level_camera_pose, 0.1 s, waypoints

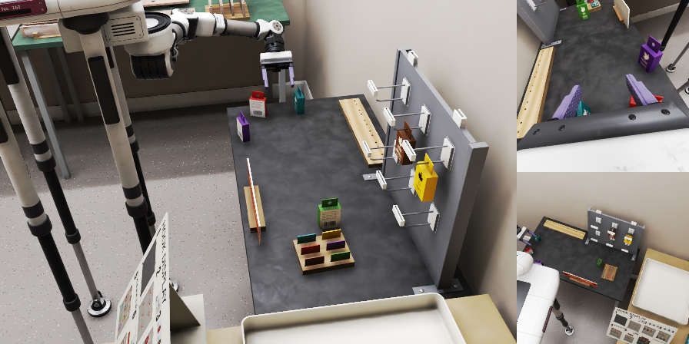R 30 921 1654, 7 51 -85, -100 0 -9, 80. Base. Camera 1769, -3 62 78, 100 5 0
R508730663507551415400500491080 B500500500

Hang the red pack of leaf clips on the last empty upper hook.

R504733668499554416400500502080
